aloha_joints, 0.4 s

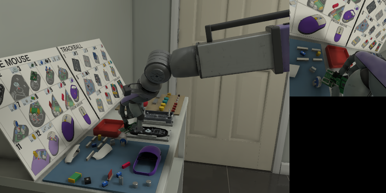R joints -13 78 133 -27 -51 51, 740 107 49, -1 2 -100, 91 -42 -1, 11, tips 17 26 104, 17 71 105, 7 33 70, -8 28 64, -17 31 56. Torso joints 698. Base. Camera 338 726 371, 48 -83 -29, -87 -50 1
[-0.229, 1.363, 0.133, -0.477, -0.894, 0.884, 0.12, 0.017, 0.026, 0.104, 0.017, 0.071, 0.105, 0.007, 0.033, 0.070, -0.008, 0.028, 0.064, -0.017, 0.031, 0.056, 0.698, 0.000, 0.000, 0.000]

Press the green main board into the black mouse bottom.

[-0.223, 1.370, 0.160, -0.624, -1.156, 1.336, 0.00, 0.017, 0.029, 0.103, 0.018, 0.065, 0.103, 0.007, 0.032, 0.071, -0.008, 0.029, 0.064, -0.017, 0.031, 0.057, 0.698, 0.000, 0.000, 0.000]
